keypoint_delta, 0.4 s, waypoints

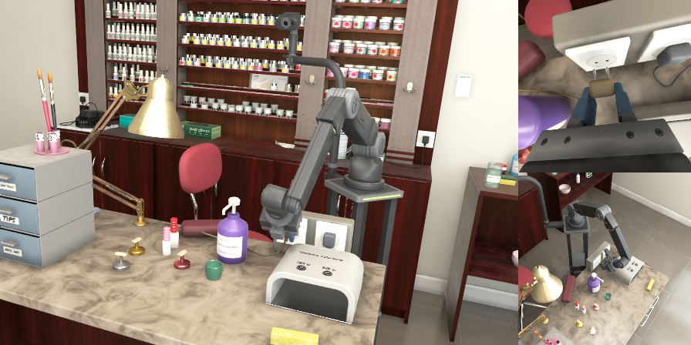R 97 474 1111, 22 74 63, 94 0 -33, 31. Camera 572, 2 27 96, 100 -6 0

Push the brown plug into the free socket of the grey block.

R500503500530499489471499510
